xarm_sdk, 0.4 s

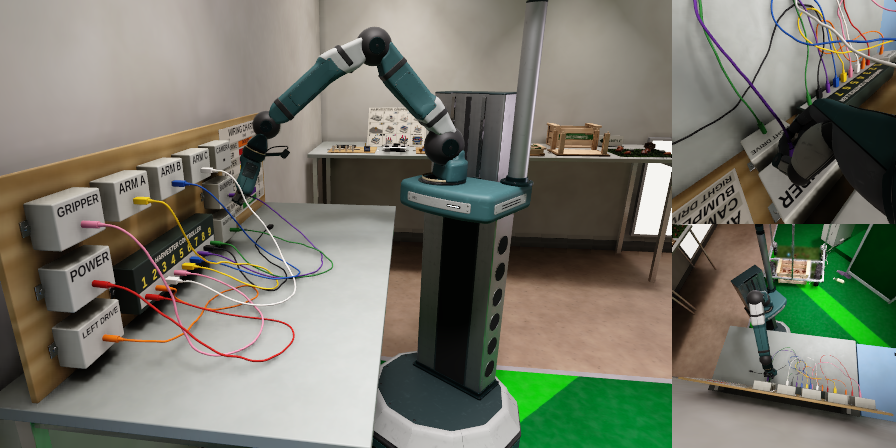R 522 -386 151, -4 -72 -69, 65 51 -56, 0, tips 17 39 104, 20 49 106, 7 43 69. Base. Camera 1203 758 491, -65 -69 -31, -73 69 -1
arm.set_servo_cartesian([522.0, -386.3, 151.2, -141.0, 26.8, 147.8])
arm.set_gripper_position(0)
arm.move_thumb(17.5, 39.5, 104.4)
arm.move_index(19.7, 48.8, 106.4)
arm.move_middle(6.7, 43.3, 69.4)
base.move(0.0, 0.0, 0.0)

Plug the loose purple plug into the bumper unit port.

arm.set_servo_cartesian([525.5, -387.4, 152.6, -141.0, 26.8, 147.8])
arm.move_thumb(18.5, 43.5, 103.5)
arm.move_index(20.8, 43.7, 104.1)
arm.move_middle(6.7, 43.3, 65.5)
